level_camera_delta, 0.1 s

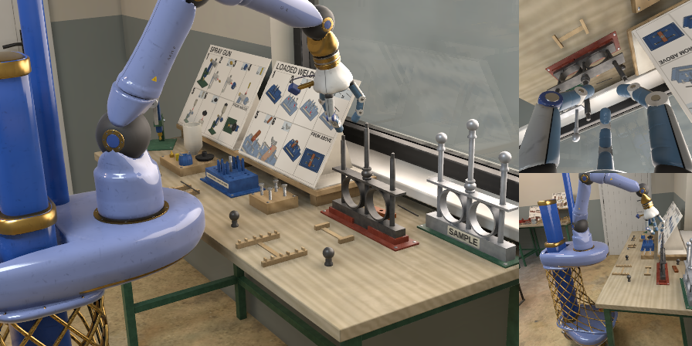R 173 447 1737, 23 95 23, 39 -31 87, 39, tips 0 -28 146, 24 14 147, -24 14 146. Base. Camera 710, -2 31 95, 100 5 0

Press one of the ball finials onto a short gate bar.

R534522541504508514501t500500500i500500500m500500500 B500500500
